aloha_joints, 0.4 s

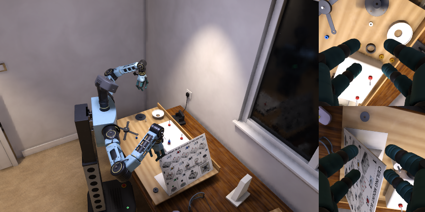R joints 95 91 -66 126 107 -113 -80, 328 -363 402, 0 -1 -100, -46 89 -1, 32, tips 19 -24 131, 19 24 131, -19 24 131, -19 -24 131. L joints 120 78 -91 106 -75 115 72, 392 376 444, 0 0 -100, 76 65 0, 28, tips 19 22 131, 19 -22 131, -19 -22 131, -19 22 131. Torso joints 758. Base. Camera 44 -1397 1607, 22 77 -60, 97 -26 3
[2.100, 1.356, -1.590, 1.856, -1.302, 2.007, 1.262, 0.25, 0.019, 0.022, 0.131, 0.019, -0.022, 0.131, -0.019, -0.022, 0.131, -0.019, 0.022, 0.131, 1.650, 1.591, -1.161, 2.191, 1.861, -1.965, -1.391, 0.29, 0.019, -0.024, 0.131, 0.019, 0.024, 0.131, -0.019, 0.024, 0.131, -0.019, -0.024, 0.131, 0.758, 0.000, 0.000, 0.000]

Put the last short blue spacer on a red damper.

[2.099, 1.356, -1.591, 1.854, -1.303, 2.007, 1.260, 0.25, 0.019, 0.022, 0.131, 0.019, -0.023, 0.132, -0.019, -0.021, 0.131, -0.019, 0.022, 0.131, 1.609, 1.476, -1.177, 2.310, 1.876, -1.883, -1.135, 0.23, 0.019, -0.022, 0.131, 0.019, 0.021, 0.131, -0.019, 0.022, 0.131, -0.019, -0.022, 0.131, 0.758, 0.000, 0.000, 0.000]
